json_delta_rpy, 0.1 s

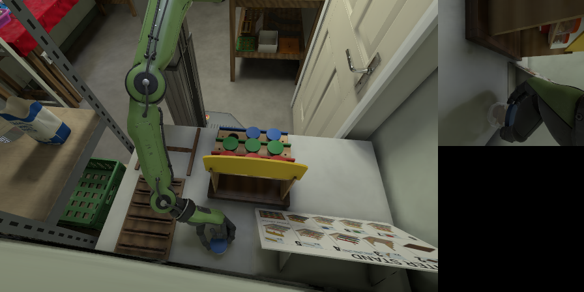R 225 -743 53, 34 -65 -68, 86 51 -5, 45, tips 15 17 124, 24 77 125, 6 77 125, -10 40 61. Base. Camera 281 -819 741, -14 50 -85, 98 18 -6

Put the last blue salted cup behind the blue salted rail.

{"arm": {"position": {"x": 2.3, "y": 2.5, "z": 11.7}, "rotation": {"roll": 1.0, "pitch": 0.8, "yaw": 2.7}, "grip": 0.32}}
